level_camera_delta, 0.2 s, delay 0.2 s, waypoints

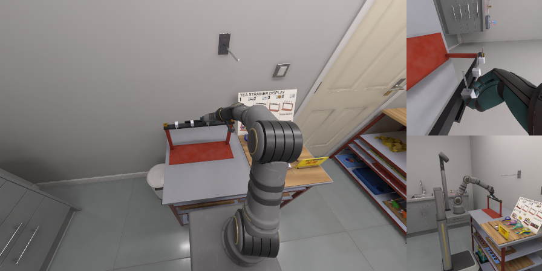R 23 497 572, -10 76 64, -100 -8 -7, 11, tips 12 26 104, 18 49 105, 4 50 105. Base. Head -8 47. Camera 1554, 0 73 68, 100 0 0

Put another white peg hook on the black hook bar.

R499503505488500498489t502513496i500491496m500495498 B500500500
